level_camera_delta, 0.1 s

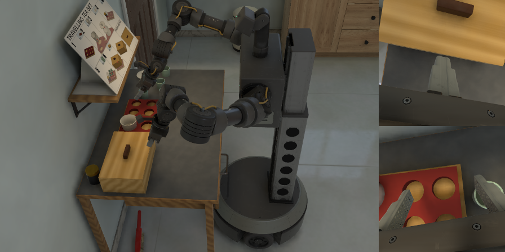R -340 1220 1593, -62 79 0, 0 0 100, 94. L -235 1149 1140, -42 90 4, 10 0 99, 0. Base. Camera 2083, -4 68 73, 100 6 0

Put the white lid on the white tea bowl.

R504501557500503500500 L500500500500500500504 B500500500
